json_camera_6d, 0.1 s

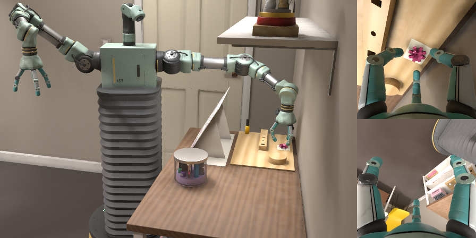R -632 -132 1672, -1 95 31, 100 0 0, 142, tips 0 -82 147, 71 41 147, -71 41 147. L 517 102 1871, -1 95 31, 73 -21 65, 64, tips 0 40 147, 35 -20 147, -35 -20 147. Base. Camera 730, 1 -95 -31
{"right": {"position": [-0.632, -0.132, 1.672], "rotation": [-0.003, -0.313, 0.950, 1.000, 0.004, 0.005], "gripper": 0.142, "thumb": [0.000, -0.082, 0.147], "index": [0.071, 0.041, 0.147], "middle": [-0.071, 0.041, 0.147]}, "left": {"position": [0.517, 0.102, 1.871], "rotation": [-0.686, -0.235, 0.689, 0.728, -0.209, 0.653], "gripper": 0.064, "thumb": [0.000, 0.040, 0.147], "index": [0.035, -0.020, 0.147], "middle": [-0.035, -0.020, 0.147]}, "base": [0.000, 0.000, 0.000]}

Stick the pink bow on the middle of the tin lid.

{"right": {"position": [-0.632, -0.132, 1.671], "rotation": [-0.003, -0.313, 0.950, 1.000, 0.004, 0.005], "gripper": 0.142, "thumb": [0.000, -0.082, 0.147], "index": [0.071, 0.041, 0.147], "middle": [-0.071, 0.041, 0.147]}, "left": {"position": [0.519, 0.126, 1.878], "rotation": [-0.685, -0.236, 0.689, 0.729, -0.209, 0.652], "gripper": 0.064, "thumb": [0.000, 0.040, 0.147], "index": [0.035, -0.020, 0.147], "middle": [-0.035, -0.020, 0.147]}, "base": [0.000, 0.000, 0.000]}
